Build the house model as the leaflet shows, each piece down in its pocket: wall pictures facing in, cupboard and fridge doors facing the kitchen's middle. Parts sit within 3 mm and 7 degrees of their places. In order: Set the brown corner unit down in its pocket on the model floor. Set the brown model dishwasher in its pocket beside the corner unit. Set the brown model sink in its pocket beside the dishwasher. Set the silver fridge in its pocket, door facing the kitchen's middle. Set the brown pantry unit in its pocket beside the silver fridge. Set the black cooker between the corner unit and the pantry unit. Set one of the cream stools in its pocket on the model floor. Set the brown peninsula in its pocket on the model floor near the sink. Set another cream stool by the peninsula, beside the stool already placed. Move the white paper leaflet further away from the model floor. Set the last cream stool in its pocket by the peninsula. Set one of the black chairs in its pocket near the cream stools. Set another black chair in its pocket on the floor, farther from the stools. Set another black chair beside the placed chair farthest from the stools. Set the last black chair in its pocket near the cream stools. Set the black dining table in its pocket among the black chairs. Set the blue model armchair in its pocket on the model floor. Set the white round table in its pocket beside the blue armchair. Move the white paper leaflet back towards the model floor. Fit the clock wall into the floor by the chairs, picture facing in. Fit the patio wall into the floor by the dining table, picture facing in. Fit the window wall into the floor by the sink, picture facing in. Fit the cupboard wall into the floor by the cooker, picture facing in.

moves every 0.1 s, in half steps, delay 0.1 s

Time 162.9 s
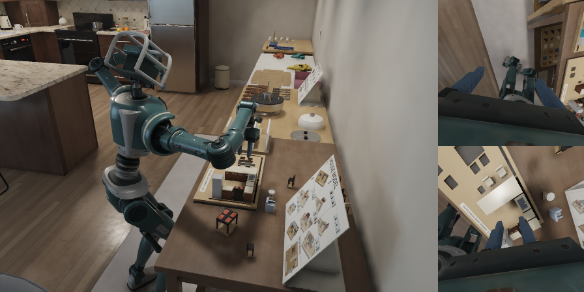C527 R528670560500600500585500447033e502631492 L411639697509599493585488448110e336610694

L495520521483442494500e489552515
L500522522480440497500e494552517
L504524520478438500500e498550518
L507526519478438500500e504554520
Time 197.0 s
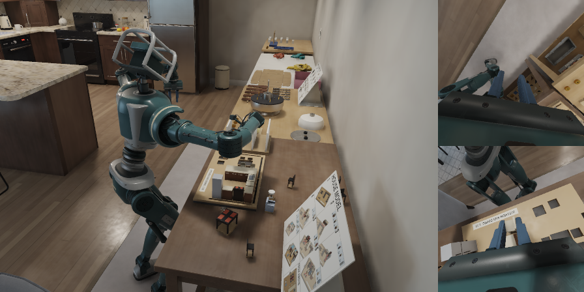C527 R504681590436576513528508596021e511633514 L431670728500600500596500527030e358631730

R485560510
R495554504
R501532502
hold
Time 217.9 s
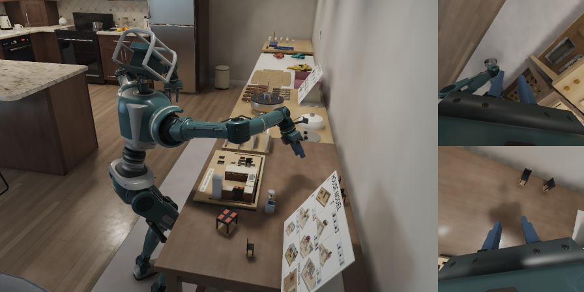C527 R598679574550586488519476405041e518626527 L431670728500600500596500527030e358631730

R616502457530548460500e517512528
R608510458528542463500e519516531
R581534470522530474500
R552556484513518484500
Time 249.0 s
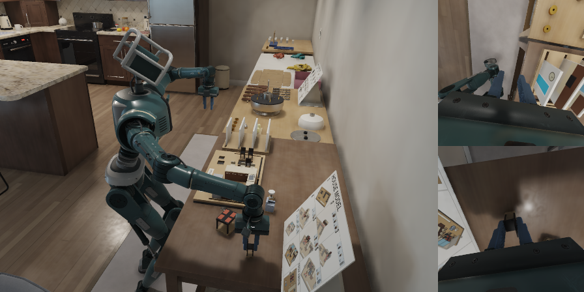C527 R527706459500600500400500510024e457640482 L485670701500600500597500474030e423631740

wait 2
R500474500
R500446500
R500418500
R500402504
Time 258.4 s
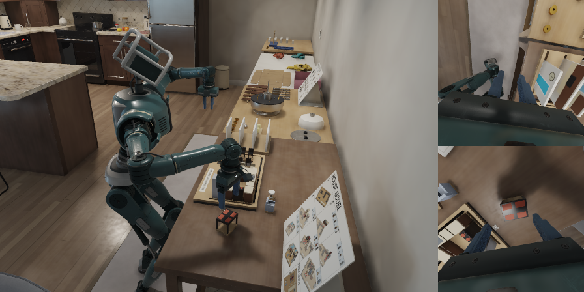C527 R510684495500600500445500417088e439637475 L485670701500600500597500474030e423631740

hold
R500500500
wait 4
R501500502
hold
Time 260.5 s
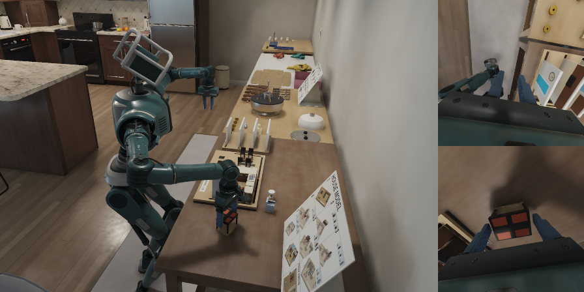C527 R509704494500600500445500416088e437640474 L485670701500600500597500474030e423631740

hold
R500500500500500500494
hold
R500500500500500500494
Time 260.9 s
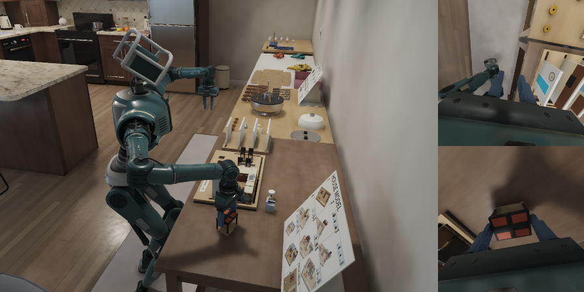C527 R509704494500600500445500416078e437640474 L485670701500600500597500474030e423631740

hold
R500500500500500500494
hold
R500500500500500500494
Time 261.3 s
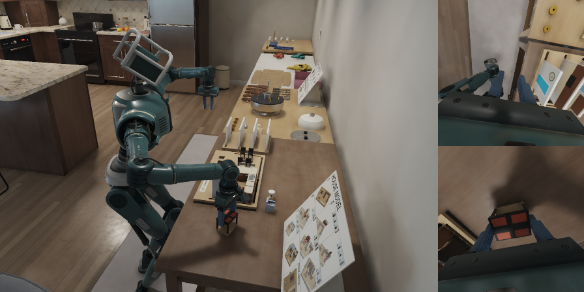C527 R509704494500600500445500416071e437640474 L485670701500600500597500474030e423631740

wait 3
R500476500
R500450500
R501422502
R502408506500498500500
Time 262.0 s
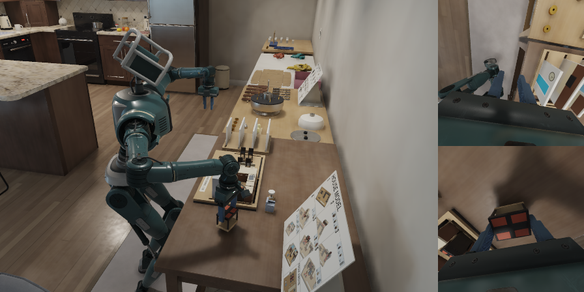C527 R509699494500600500445500416071e437639474 L485670701500600500597500474030e423631740

R507408528500486500500e517478506
R511422556498474501500e532474511
R518452585498460501500e550476517
R521482603500450500500e559476524
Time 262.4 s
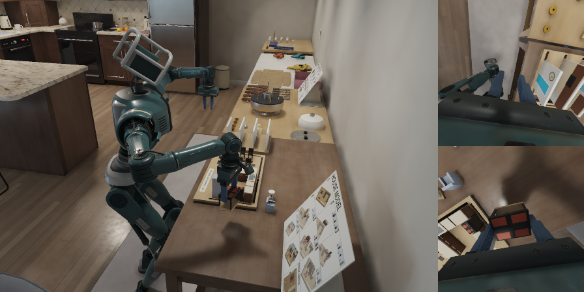C527 R511679502500600499456500410071e440635475 L485670701500600500597500474030e423630740

R523498613501446502500e565480528
R524500615500446500500e572482536
R525502617502446499500e573478542
R525500617502446499500e573480549
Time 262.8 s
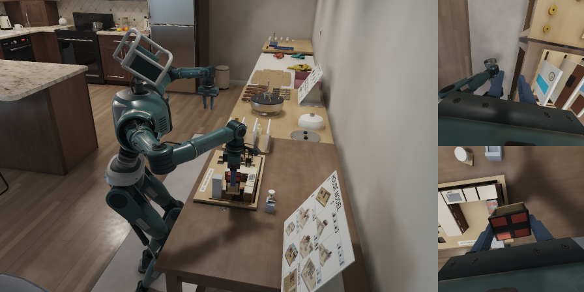C527 R516678525500600499495499400071e454631481 L485670701500600500597500474030e423631740

R524500615500446500500e573484555
R524500615500444500500
R525500613502446499500
R525500613502446499500
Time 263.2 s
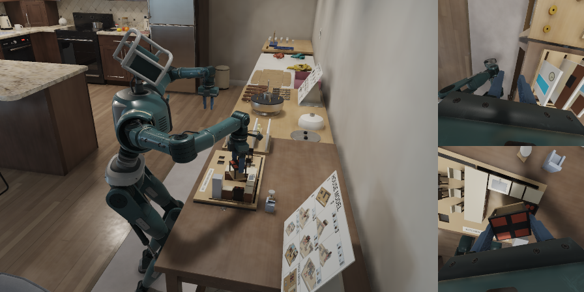C527 R521678550500600499535499406071e470627493 L485670701500600500597500474030e423631740

R524500615500446500500
R524500615500446500500
R524500615502446499500e552492594
R524500615502446499500
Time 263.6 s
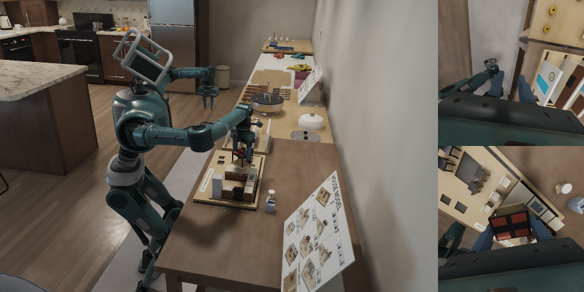C527 R526678571500600499565499424071e484626510 L485670701500600500597500474030e423631740

R524500615500446500500
R523500613500446500500
R523502609502448499500
R521506597502452499500
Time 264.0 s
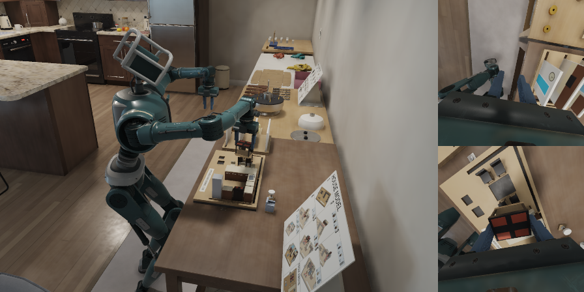C527 R532678598499600499591500459071e493626533 L485670701500600500597500474030e423631740

R516520567502466499500
R510530537502482499500
R504524511
hold
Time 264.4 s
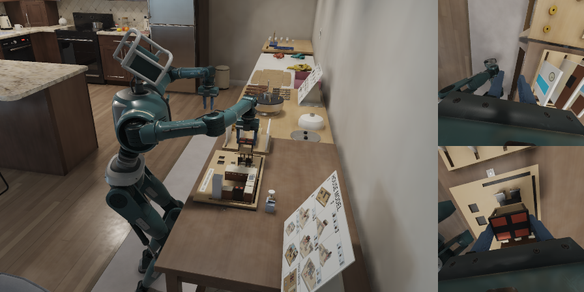C527 R535683611499600499598501480071e495629548 L485670701500600500597500474030e423631740

hold
hold
hold
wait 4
R500514500497500499500
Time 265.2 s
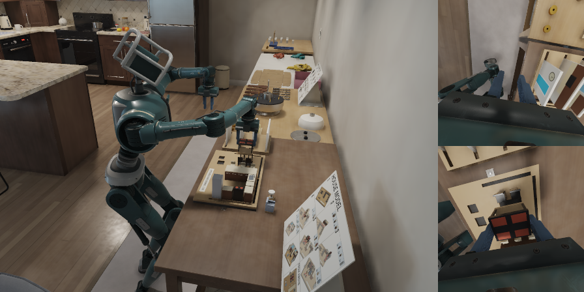C527 R535683611499600500598500480071e496629548 L485670701500600500597500474030e423631740

R502530499
R500542500
R500544500
R500542500
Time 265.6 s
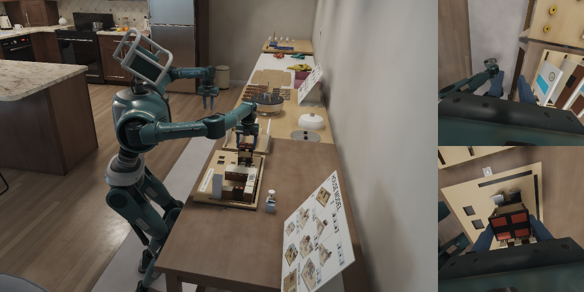C527 R535689611500600498598500480071e496632548 L485670701500600500597500474030e423631740

R500538500
R500522500
hold
hold
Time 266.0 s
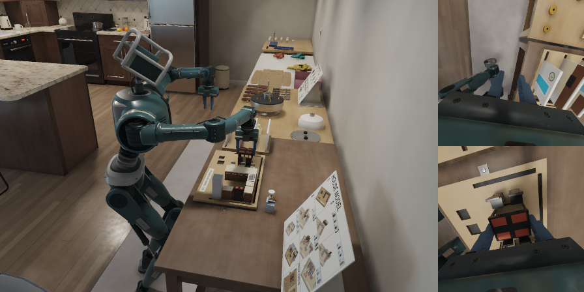C527 R535696611500600498598500480071e496636548 L485670701500600500597500474030e423631740

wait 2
R500506500
R500512500
R500514500
R500512500502500499500
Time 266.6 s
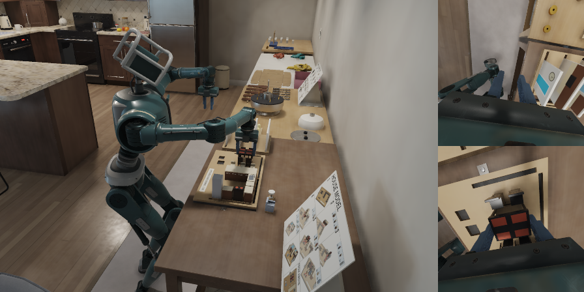C527 R535697611500600498598500480071e496636548 L485670701500600500597500474030e423631740

R500516500
R500516500
R500510500
R500504500
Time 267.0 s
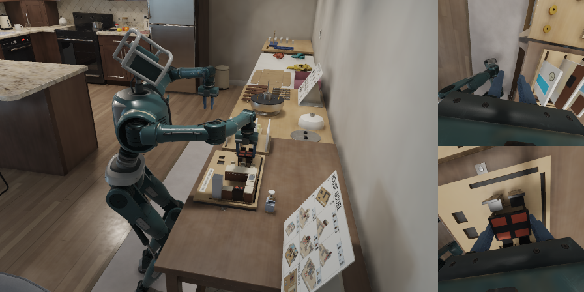C527 R535700611500600499598500480071e496638548 L485670701500600500597500474030e423631740

hold
hold
R500502500500500500512
hold
hold
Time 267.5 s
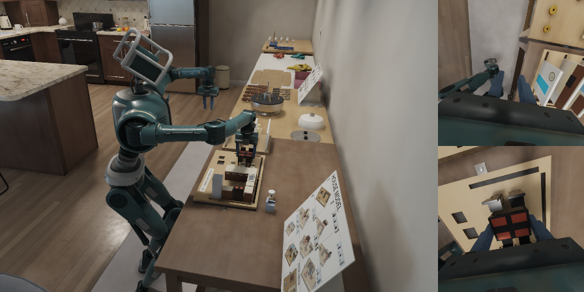C527 R535700611500600499598500480071e496638548 L485670701500600500597500474030e423631740

hold
hold
hold
R500474500
R500450496500502500500
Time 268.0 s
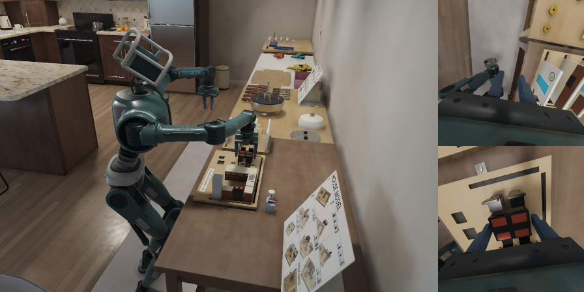C527 R535700611500600499598500480083e496638548 L485670701500600500597500474030e423631740

R502432478500508500500
R503432454500516500500
R507454424500526500500
R506482401500534500500
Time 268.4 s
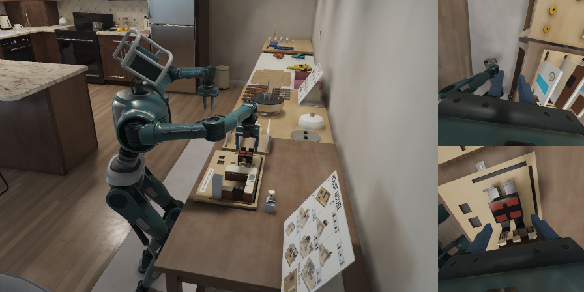C527 R536687604500600499596499472083e496632543 L485670701500600500597500474030e423631740

R508498389500536500500
R507500388500536500500e477492414
R507500388498538501500
R508500389500538500500
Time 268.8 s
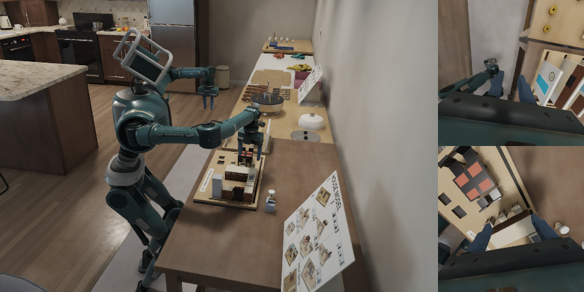C527 R537686581501600499585499447083e492630525 L485670701500600500597500474030e423631740

R508500389500538500500
R508500389500538500500
R506500390498538501500
R507500388500538500500
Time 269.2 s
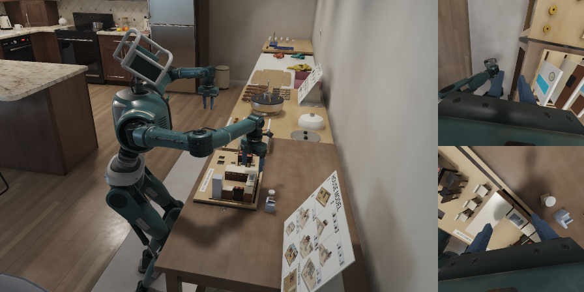C527 R538686560501600500570499428083e484630509 L485670701500600500597500474030e423631740

R507500388500538500500
R510500389500538500500
R508500389500536500500
R508500389500536500500e467500466
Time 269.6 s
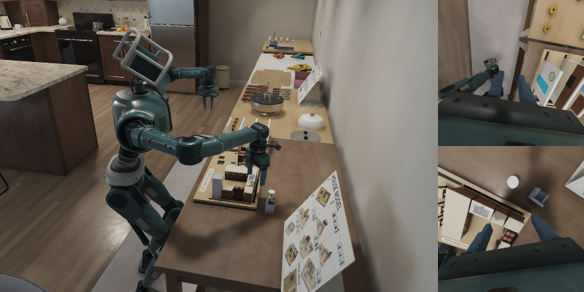C527 R540686534501600500544500410083e476632497 L485670701500600500597500474030e423631740

R508500389500538500500e472498472
R508500389500538500500e476500477
R508500389498538501500
R508500389498536501500
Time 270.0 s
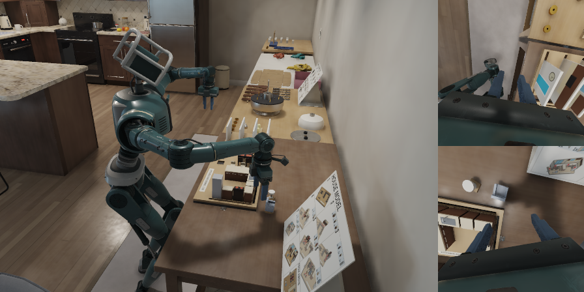C527 R541686510500600500517500402083e469632491 L485670701500600500597500474030e423631740

R508500389500536500500
R508500389500538500500
R509500391499538498500
R508500396499536498500
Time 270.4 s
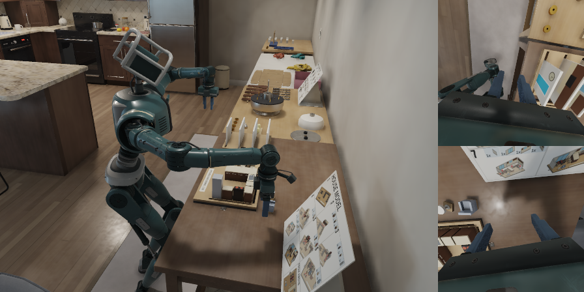C527 R542686486500600500489500401083e467633489 L485670701500600500597500474030e423631740

R507500414500528500500
R505502436498522501500
R503502464
hold
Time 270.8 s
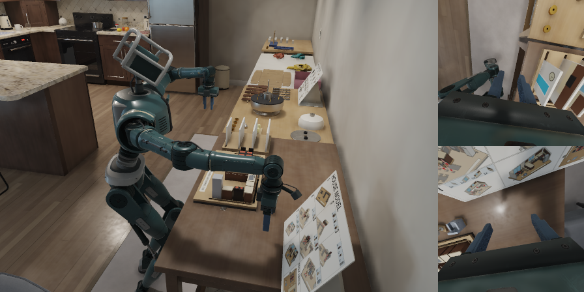C527 R543686470500600500470500405083e471634493 L485670701500600500597500474030e423631740

R502500499500500500500
hold
hold
hold
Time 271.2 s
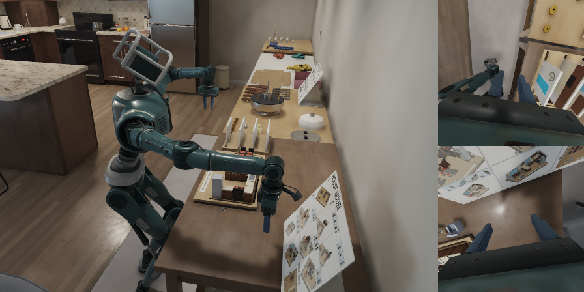C527 R543686469500600500470500405083e472634494 L485670701500600500597500474030e423631740

hold
B500501500
B501505500
B503511500
B505517500
B506521500
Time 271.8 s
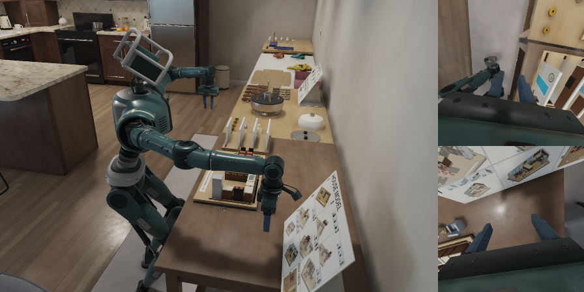C527 R543686471500600500470500405083e473634496 L485670703500600501597500474030e424631742

B507526500
B508530500
B509533499
B510535499
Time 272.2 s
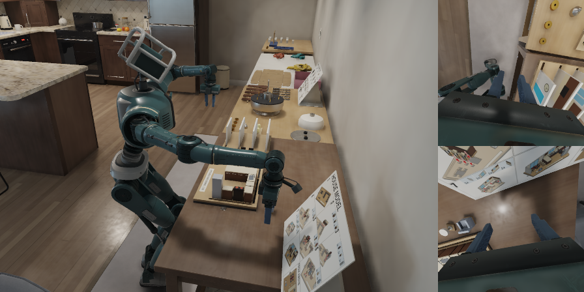C527 R545686480500600500470500405083e475634506 L487670712500600501597500474030e426631753

B510537499
B510537500
B510536500
B510535500
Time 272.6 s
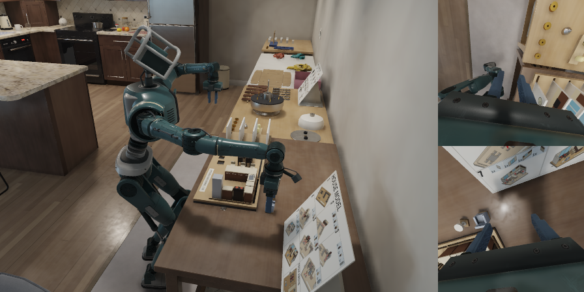C527 R548686495500600500470500405083e478634522 L491670727500600500596500474030e429631768

B509533499
B508530499
B507526500
B506522500
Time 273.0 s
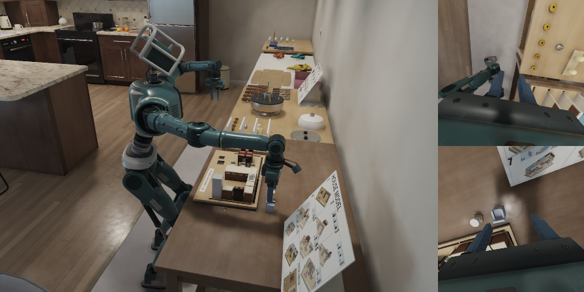C527 R551686510500600500470500405083e481634536 L494670742500600500596500474030e433631783

B505517500
B503512500
B501506500
hold
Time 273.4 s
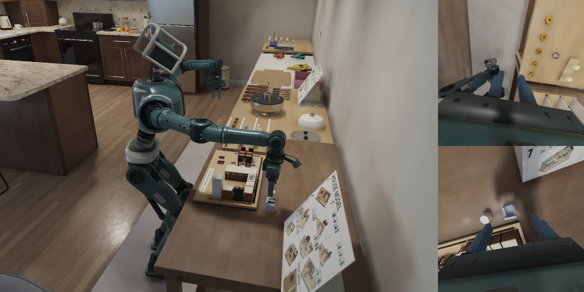C527 R553686519500600500470500405083e483634544 L496670751500600500596500474030e434631790

hold
hold
hold
R501502502500500500494
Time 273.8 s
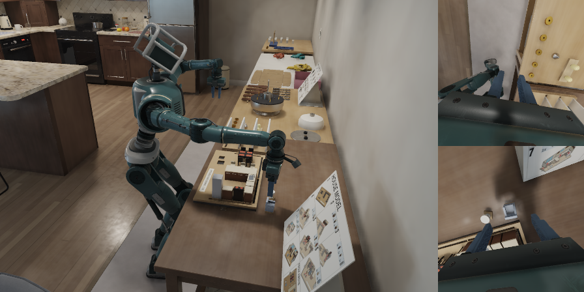C527 R553686519500600500470500405083e483634544 L496670751500600500596500474030e434631791

R501514504
R503526507500500500494
R503520507
R501508504500500500494
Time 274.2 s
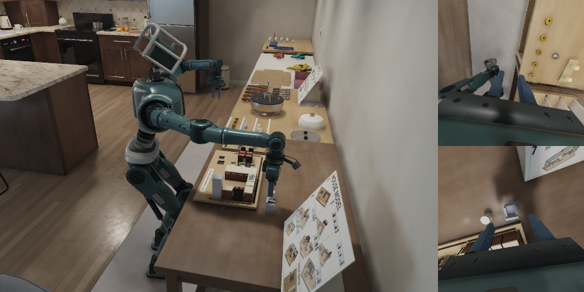C527 R553688520500600500470500405073e483635544 L496670751500600500596500474030e434631791

hold
R500500500500500500494
hold
R500500500500500500494
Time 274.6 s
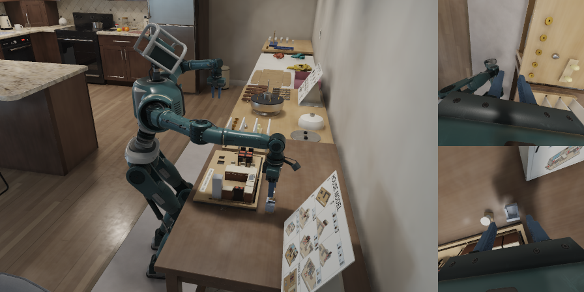C527 R554690521500600500470500405062e483636544 L496670751500600500596500474030e434631791

hold
R500500500500500500497
R499502498
R497516499
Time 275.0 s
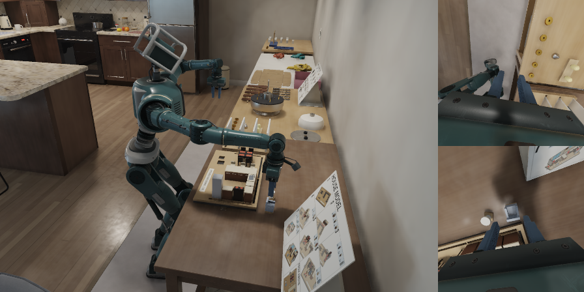C527 R554690521500600500470500405052e483636544 L496670751500600500596500474030e434631791

R495532498
R493544498
R496546500
R498546501
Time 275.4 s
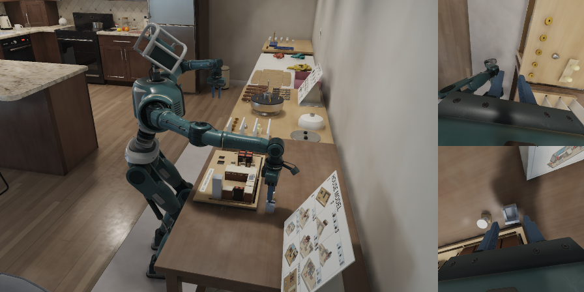C527 R553694520500600500470500405052e482638543 L496670751500600500596500474030e434631791

R500544500
R500542500
R500536500
R500522500
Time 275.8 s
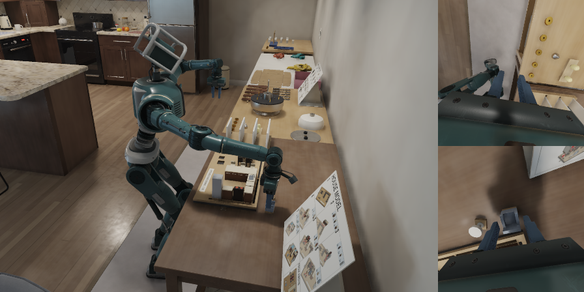C527 R552705520500600500470500405052e482642543 L496670751500600500596500474030e434631791

hold
hold
hold
R500500500500500500494
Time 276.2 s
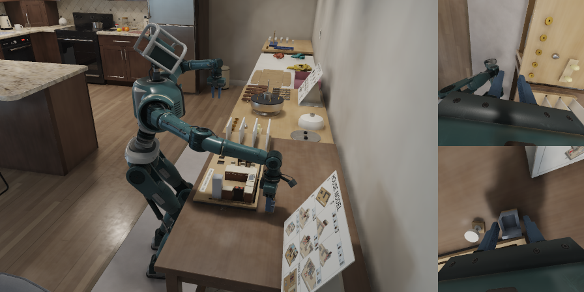C527 R552708520500600500470500405052e482643543 L496670751500600500596500474030e434631791

hold
R500500500500500500494
R500500500500500500494
R500500500500500500494
